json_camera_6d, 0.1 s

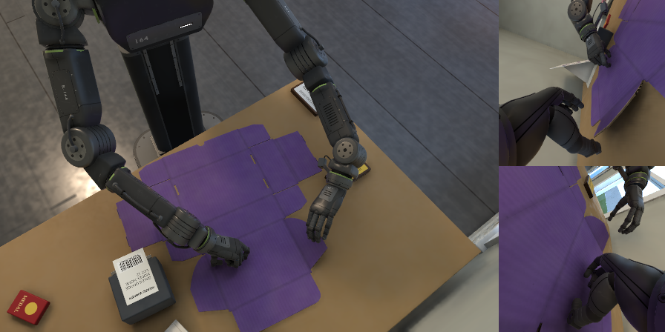R -48 251 1040, 8 78 62, 98 -16 7, 25, tips 12 13 90, 13 66 91, 5 36 63, -9 34 56, -18 32 50. L 180 157 1010, 6 89 45, 71 -36 61, 64, tips 13 -2 105, 17 -78 106, 3 -81 106, -11 -81 102, -23 -75 92. Base. Camera 1038, 1 -47 -88
{"right": {"position": [-0.048, 0.251, 1.040], "rotation": [-0.157, -0.605, 0.781, 0.984, -0.159, 0.075], "gripper": 0.025, "thumb": [0.012, 0.013, 0.090], "index": [0.013, 0.066, 0.091], "middle": [0.005, 0.036, 0.063], "ring": [-0.009, 0.034, 0.056], "little": [-0.018, 0.032, 0.050]}, "left": {"position": [0.180, 0.157, 1.010], "rotation": [-0.705, -0.279, 0.652, 0.706, -0.359, 0.610], "gripper": 0.064, "thumb": [0.013, -0.002, 0.105], "index": [0.017, -0.078, 0.106], "middle": [0.003, -0.081, 0.106], "ring": [-0.011, -0.081, 0.102], "little": [-0.023, -0.075, 0.092]}, "base": [0.000, 0.000, 0.000]}

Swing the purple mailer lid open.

{"right": {"position": [-0.049, 0.256, 1.048], "rotation": [-0.157, -0.608, 0.779, 0.985, -0.158, 0.076], "gripper": 0.026, "thumb": [0.017, 0.012, 0.092], "index": [0.013, 0.066, 0.092], "middle": [0.005, 0.036, 0.063], "ring": [-0.009, 0.034, 0.055], "little": [-0.017, 0.032, 0.050]}, "left": {"position": [0.180, 0.153, 1.018], "rotation": [-0.649, -0.230, 0.725, 0.761, -0.210, 0.614], "gripper": 0.050, "thumb": [0.012, -0.008, 0.105], "index": [0.017, -0.070, 0.105], "middle": [0.003, -0.070, 0.106], "ring": [-0.011, -0.070, 0.102], "little": [-0.023, -0.072, 0.092]}, "base": [0.000, 0.000, 0.000]}
